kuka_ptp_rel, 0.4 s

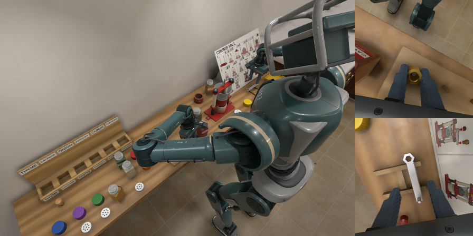R joints 70 79 -86 104 -97 76 -62, 396 -419 80, -1 0 -100, 100 -4 -1, 43. L joints 72 47 -99 114 -96 77 -97, 326 166 31, -25 -5 -97, -27 96 2, 20. Torso joints 413. Base. Camera -94 574 905, 52 -39 -76, -64 -77 -4

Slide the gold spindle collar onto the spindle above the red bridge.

L: PTP_REL {A1 5.40, A2 0.98, A3 4.45, A4 3.97, A5 6.70, A6 5.75, A7 3.22}
L: GRIP(13.9)
